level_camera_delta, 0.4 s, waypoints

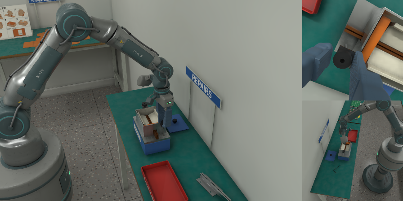R 22 744 1026, -1 100 0, -45 0 89, 31. Base. Camera 898, -2 53 85, 100 3 0

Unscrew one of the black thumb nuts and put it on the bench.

R512500500499602499500 B500500500
